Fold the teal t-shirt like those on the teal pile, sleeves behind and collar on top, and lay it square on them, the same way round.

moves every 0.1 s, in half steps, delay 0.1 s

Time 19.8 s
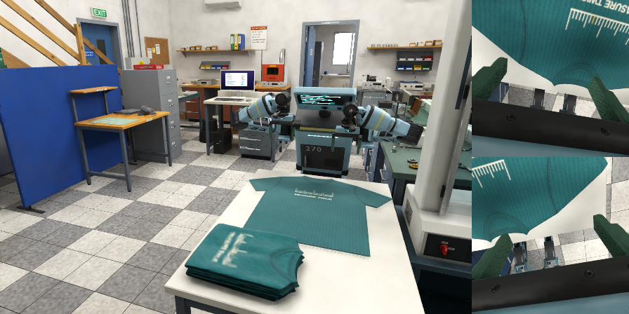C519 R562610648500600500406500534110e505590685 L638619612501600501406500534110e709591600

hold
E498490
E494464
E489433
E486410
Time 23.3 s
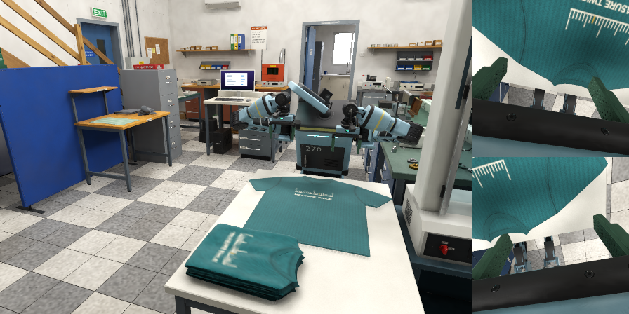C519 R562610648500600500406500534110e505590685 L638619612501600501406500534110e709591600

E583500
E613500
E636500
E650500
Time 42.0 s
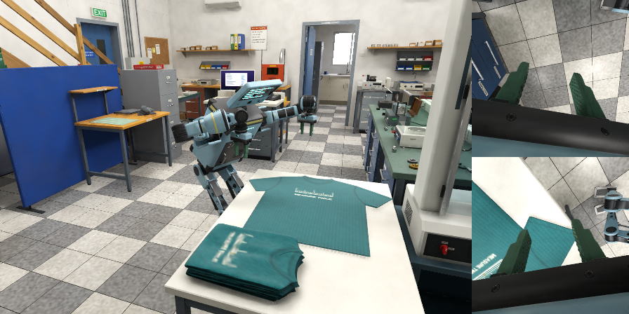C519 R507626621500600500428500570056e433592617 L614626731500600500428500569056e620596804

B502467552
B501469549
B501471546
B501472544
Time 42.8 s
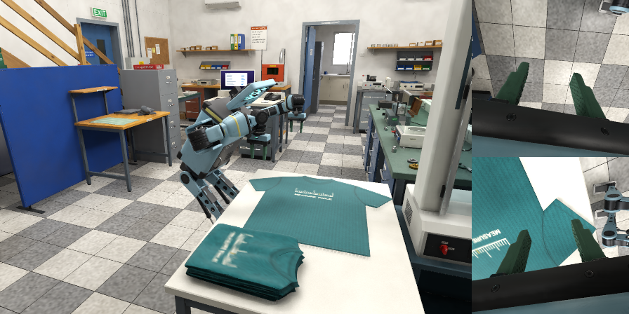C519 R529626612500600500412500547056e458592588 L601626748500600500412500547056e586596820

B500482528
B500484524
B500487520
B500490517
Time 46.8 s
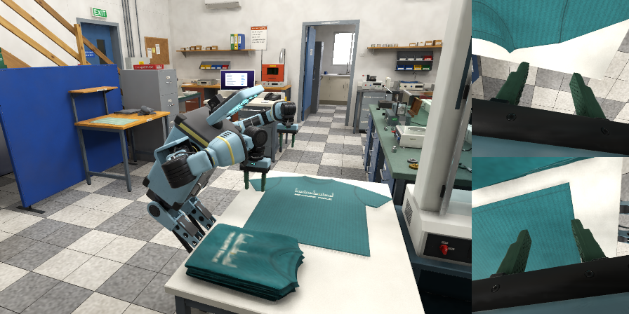C519 R517626519500600500407500536056e450592486 L571626663500600500406500535056e548596732

B502488500
B501492500
B501495500
hold
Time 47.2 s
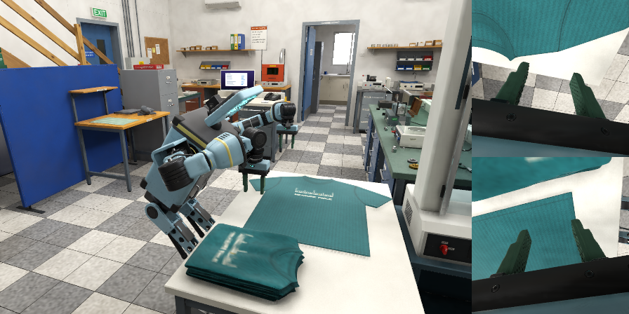C519 R516626514500600500407500536056e449592481 L570626657500600500406500535056e547596727

hold
hold
hold
hold
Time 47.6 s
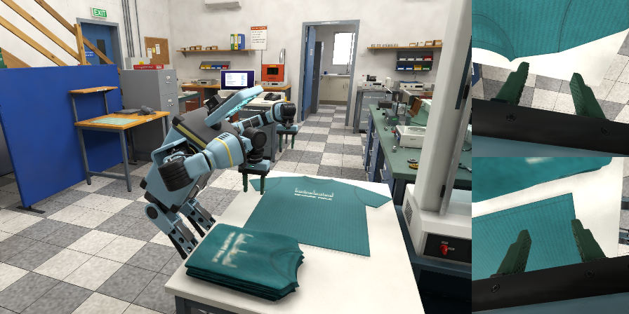C519 R516626513500600500407500536056e449592480 L570626657500600500406500535056e547596726

R504516500 L504516500
R511534500 L510534503
R515548501 L512548504
R518554502 L514556503
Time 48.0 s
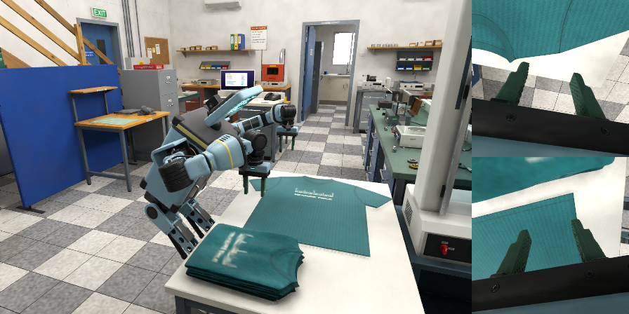C519 R517630513500600500407500536056e450594480 L571630657500600500406500535056e547598727

R518562502 L517562504
R518568502 L518568504
R520572501500498500500 L518572504
R522572500e515518501 L519572506500498500500e496520508
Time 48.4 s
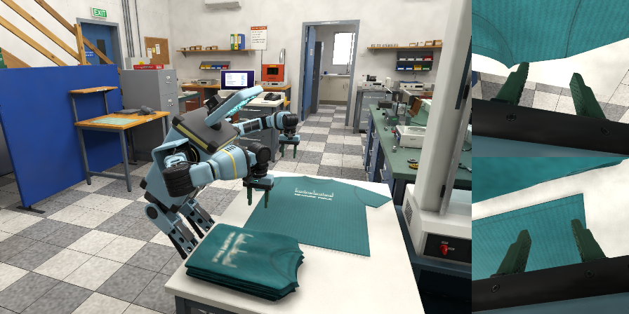C519 R521643514500600500407500536056e452598480 L575643658500600500406500535056e547603728

R522572500e515518501 L519570506
R520570503e517518500 L518568504
R518566502 L517566504
R517556500 L516558503
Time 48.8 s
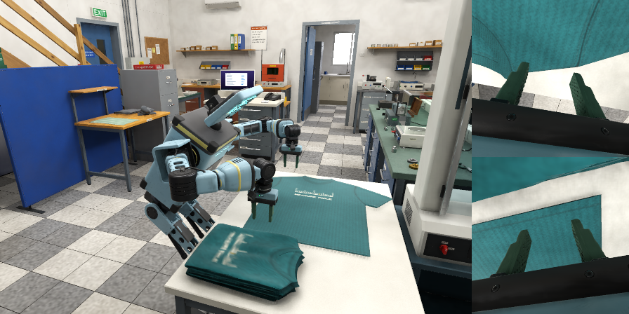C519 R525658514500600500406500535056e456603480 L578658659499600500406499534056e547608729

R515548501 L514550503
R511540502 L510538503
R506524500 L505522502
hold
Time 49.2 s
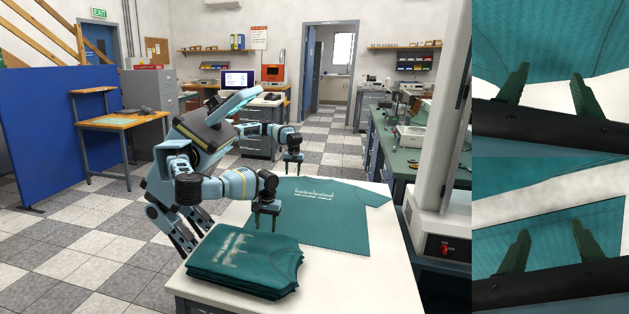C519 R528669515500600500406500535056e459607481 L581669660499600500406500534056e547612729

hold
hold
R500500500 L502502499
R500504500 L502504499
R500506500 L500506500
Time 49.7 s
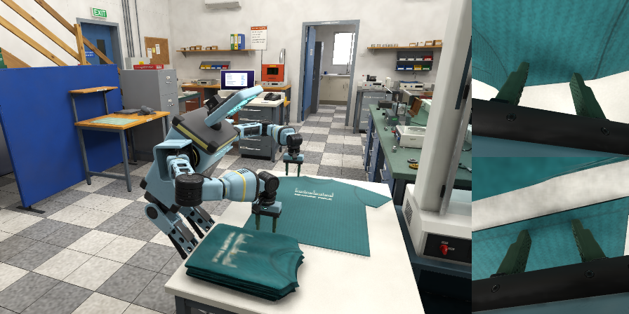C519 R529670514500600500406500535056e459607481 L582670660500600500406500534056e547613729

R500508500 L500508500
R500508500 L500508500
R500508500 L500508500
R500506500 L500508500
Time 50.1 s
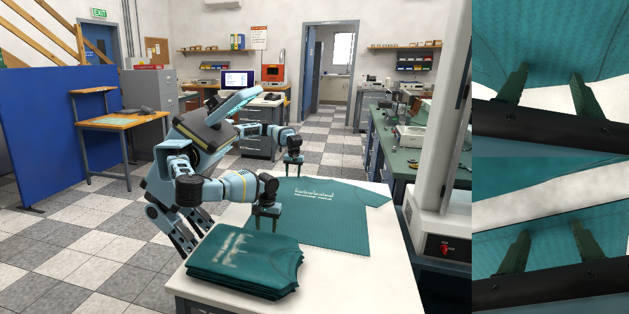C519 R529672514500600500406500535056e459608481 L582672660500600500406500534056e547613728

R500506500 L500508500
R500508500 L500508500
R500508500 L500508500
R500508500 L500508500
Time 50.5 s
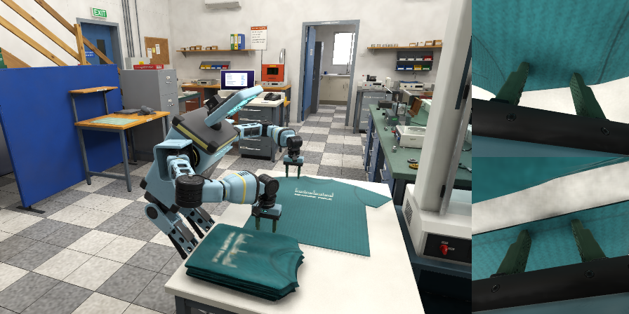C519 R529673514500600500406500535056e459608481 L582673660500600500406500534056e547614728

L500510500
hold
L500508500
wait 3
R500508500500498500500
hold
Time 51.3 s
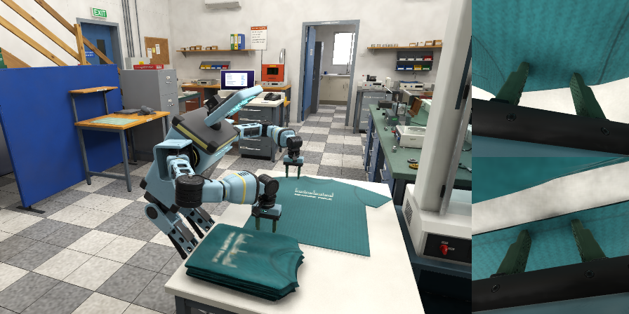C519 R529673514500600500406500535056e460608481 L582674660500600500406500534056e547614728

hold
R500508500500500500497 L500508500502500499497
hold
R500508500500500500497 L500508500500500500497
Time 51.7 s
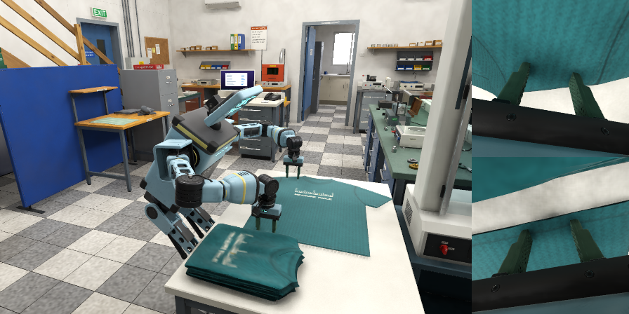C519 R529673514500600500406500534053e460608481 L582674660500600500406500534054e547614728

hold
R500506500500500500497 L500506500500500500497
L500508500
R500508500500500500497 L500508500500500500497
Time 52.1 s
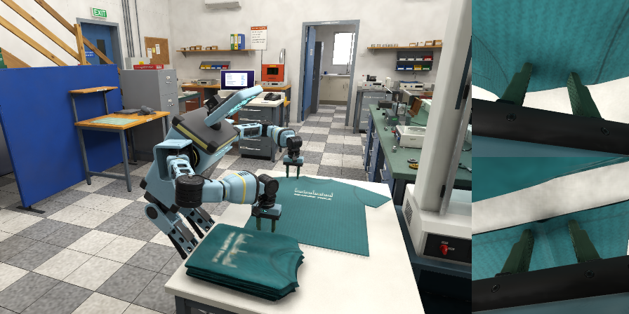C519 R529673515500600500406500534048e460608481 L582674660500600500406500535049e547614728

hold
R500508500500500500497 L500508500500500500497
hold
R500508500500500500497 L501508502500500500497
